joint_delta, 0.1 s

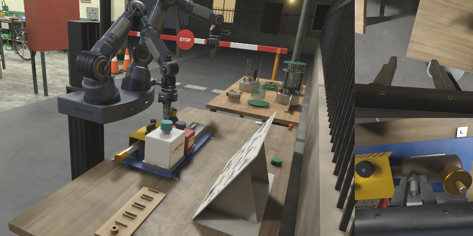R joints -83 70 -55 118 61 43 169, 314 19 117, 0 0 -100, 0 100 0, 20. L joints 33 11 -9 82 -14 73 -29, 352 540 337, 0 0 -100, 17 -99 0, 58. Torso joints 580. Base. Camera 877 -1171 592, -37 86 -35, 91 41 7

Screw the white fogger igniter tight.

R500500499500498501501514 B500500500
